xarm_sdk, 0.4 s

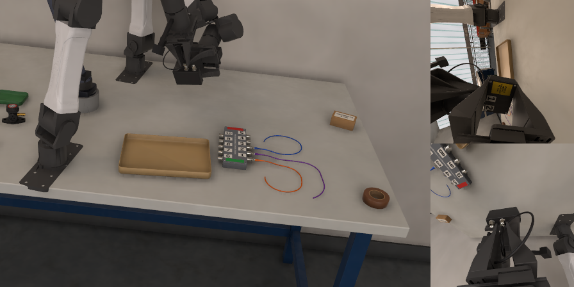R 285 25 177, 23 36 -90, -97 5 -23, 17. L 268 53 125, -9 -91 -40, 21 37 -90, 49. Camera 553 -1230 693, -11 85 -51, 98 19 11
right.set_servo_cartesian([284.9, 25.3, 177.1, -165.7, 21.0, -87.8])
right.set_gripper_position(190)
left.set_servo_cartesian([267.7, 52.7, 125.4, -113.8, 9.1, 170.3])
left.set_gripper_position(561)

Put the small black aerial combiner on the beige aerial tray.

right.set_servo_cartesian([285.0, 25.1, 177.4, -155.2, 4.0, -41.5])
left.set_servo_cartesian([267.7, 52.8, 125.3, -113.8, 9.1, 170.3])
left.set_gripper_position(505)
